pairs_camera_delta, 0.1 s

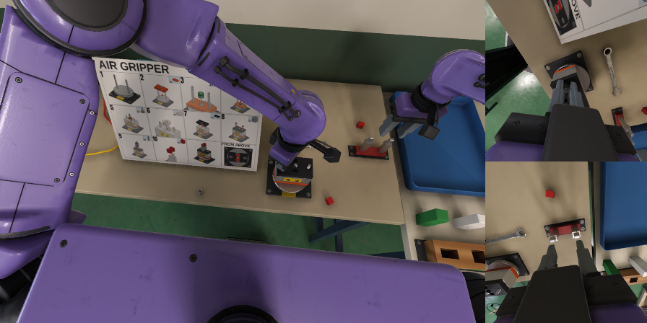R 403 -82 637, 0 41 91, 99 9 -4, 38. L 106 3 616, 0 41 91, 63 -71 32, 12. Base. Head 6 66. Camera 680, 0 -41 -91

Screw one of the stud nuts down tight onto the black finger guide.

R: position x=-1 y=+0 z=+0 | L: position x=-1 y=+0 z=-1 rotation rx=+0.0 ry=+12.9 rz=+28.8 grip=-12 | base forward=+0 left=+0 turn_left=+0.0
